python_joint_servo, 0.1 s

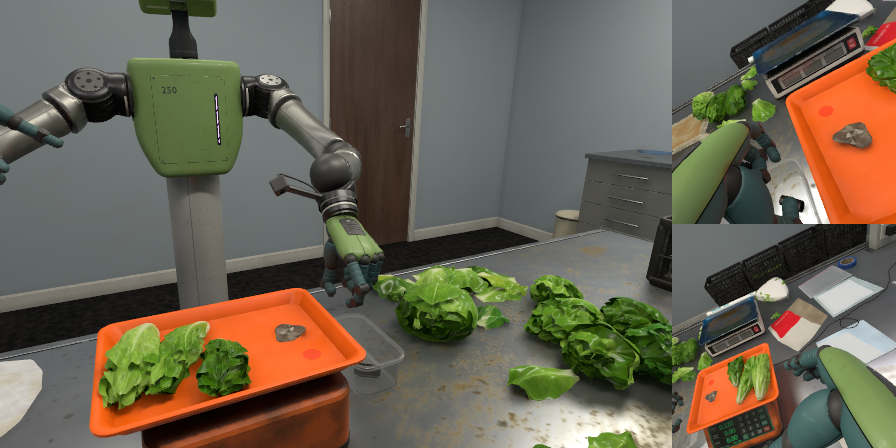R joints 40 52 -12 110 66 -76 79, 584 -271 359, 24 77 -60, 88 -43 -21, 96, tips 15 -12 123, 21 106 124, 4 106 125, -13 107 122, -28 104 102. L joints 61 19 -54 61 34 -58 45, 764 129 131, 10 -17 -98, -99 -11 -8, 26, tips 16 -19 107, 16 -75 107, 6 -45 68, -10 -42 59, -22 -41 54. Camera 1305 -122 436, -88 39 -28, 41 91 1
right.servo_j([0.690, 0.909, -0.215, 1.922, 1.147, -1.323, 1.387])
right.gripper.move(0.096)
right.move_thumb(0.015, -0.012, 0.123)
right.move_index(0.021, 0.106, 0.124)
right.move_middle(0.004, 0.106, 0.125)
right.move_ring(-0.013, 0.107, 0.122)
right.move_little(-0.028, 0.104, 0.102)
left.servo_j([1.062, 0.327, -0.947, 1.060, 0.593, -1.011, 0.788])
left.gripper.move(0.026)
left.move_thumb(0.016, -0.019, 0.107)
left.move_index(0.016, -0.075, 0.107)
left.move_middle(0.006, -0.045, 0.068)
left.move_ring(-0.010, -0.042, 0.059)
left.move_little(-0.022, -0.041, 0.054)

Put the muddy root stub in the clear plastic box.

left.servo_j([1.132, 0.208, -0.969, 0.965, 0.482, -1.156, 0.948])
left.gripper.move(0.030)
left.move_thumb(0.015, -0.015, 0.107)
left.move_index(0.016, -0.079, 0.107)
left.move_middle(0.006, -0.044, 0.073)
left.move_ring(-0.010, -0.041, 0.065)
left.move_little(-0.021, -0.039, 0.059)
